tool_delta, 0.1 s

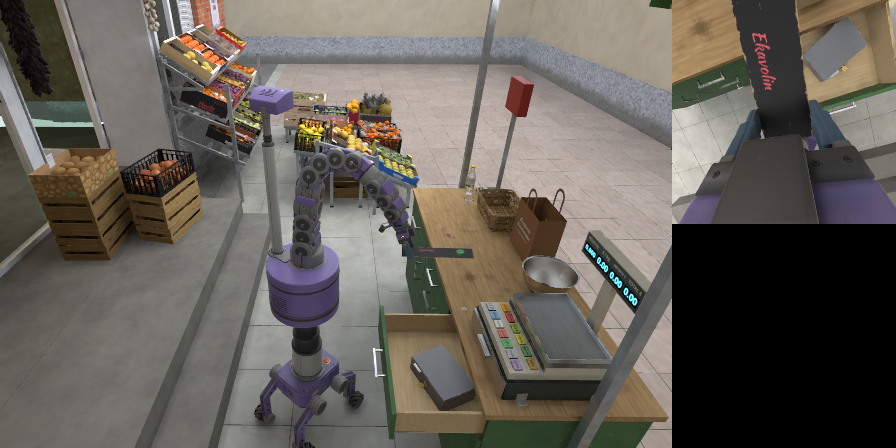R 324 1059 1484, 37 93 -6, -16 0 -99, 70. Base. Camera 1589, 0 53 85, 100 0 0

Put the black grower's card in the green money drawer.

R500499500500500500498 B482485499
